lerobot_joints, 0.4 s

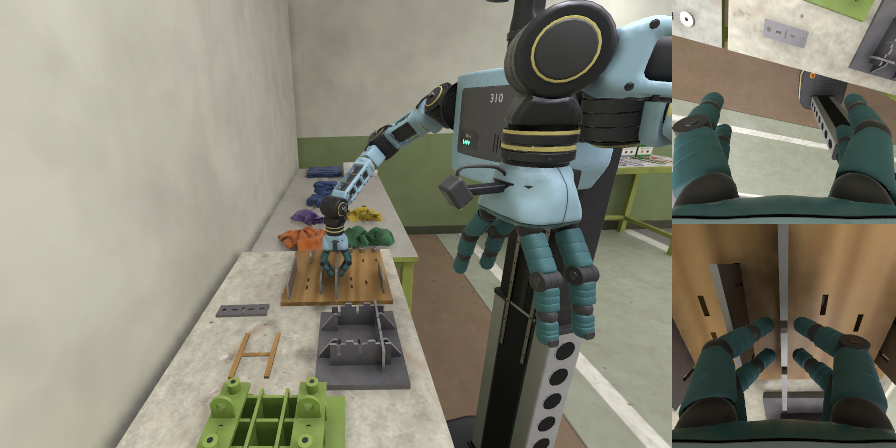R joints 33 63 -73 96 -120 59 51, 375 -337 50, 0 0 -100, -97 24 0, 18, tips 19 -17 131, 19 17 131, -19 17 131, -19 -17 131. L joints 84 96 -74 127 -83 98 -59, 343 381 392, 0 0 -100, 0 -100 0, 112, tips 19 66 131, 19 -66 131, -19 -66 131, -19 66 131. Torso joints 935. Base. Camera 587 637 583, -20 -92 -35, -97 23 -3
{"right_j1.pos": 32.8, "right_j2.pos": 63.3, "right_j3.pos": -72.7, "right_j4.pos": 95.6, "right_j5.pos": -120.2, "right_j6.pos": 59.0, "right_j7.pos": 50.8, "right_grip.pos": 16, "right_thumb_x.pos": 18.6, "right_thumb_y.pos": -17.2, "right_thumb_z.pos": 131.3, "right_index_x.pos": 18.6, "right_index_y.pos": 17.1, "right_index_z.pos": 130.7, "right_middle_x.pos": -18.6, "right_middle_y.pos": 17.1, "right_middle_z.pos": 130.6, "right_ring_x.pos": -18.6, "right_ring_y.pos": -17.4, "right_ring_z.pos": 130.7, "left_j1.pos": 84.0, "left_j2.pos": 96.2, "left_j3.pos": -73.6, "left_j4.pos": 126.7, "left_j5.pos": -83.2, "left_j6.pos": 97.9, "left_j7.pos": -58.9, "left_grip.pos": 100, "left_thumb_x.pos": 18.6, "left_thumb_y.pos": 66.1, "left_thumb_z.pos": 131.0, "left_index_x.pos": 18.6, "left_index_y.pos": -66.1, "left_index_z.pos": 131.0, "left_middle_x.pos": -18.6, "left_middle_y.pos": -66.1, "left_middle_z.pos": 131.0, "left_ring_x.pos": -18.6, "left_ring_y.pos": 66.1, "left_ring_z.pos": 131.0, "t1.pos": 935.2, "forward.pos": 0.0, "left.pos": 0.0, "turn_left.pos": 0.0}

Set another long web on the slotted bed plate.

{"right_j1.pos": 32.8, "right_j2.pos": 63.2, "right_j3.pos": -72.8, "right_j4.pos": 95.6, "right_j5.pos": -120.3, "right_j6.pos": 58.9, "right_j7.pos": 50.9, "right_grip.pos": 8, "right_thumb_x.pos": 18.6, "right_thumb_y.pos": -11.2, "right_thumb_z.pos": 130.3, "right_index_x.pos": 18.6, "right_index_y.pos": 13.1, "right_index_z.pos": 130.7, "right_middle_x.pos": -18.6, "right_middle_y.pos": 13.1, "right_middle_z.pos": 130.6, "right_ring_x.pos": -18.6, "right_ring_y.pos": -13.4, "right_ring_z.pos": 130.7, "left_j1.pos": 84.0, "left_j2.pos": 96.1, "left_j3.pos": -73.6, "left_j4.pos": 126.7, "left_j5.pos": -83.3, "left_j6.pos": 97.9, "left_j7.pos": -58.9, "left_grip.pos": 100, "left_thumb_x.pos": 18.6, "left_thumb_y.pos": 66.1, "left_thumb_z.pos": 131.0, "left_index_x.pos": 18.6, "left_index_y.pos": -66.1, "left_index_z.pos": 131.0, "left_middle_x.pos": -18.6, "left_middle_y.pos": -66.1, "left_middle_z.pos": 131.0, "left_ring_x.pos": -18.6, "left_ring_y.pos": 66.2, "left_ring_z.pos": 131.0, "t1.pos": 935.2, "forward.pos": 0.0, "left.pos": 0.0, "turn_left.pos": 0.0}
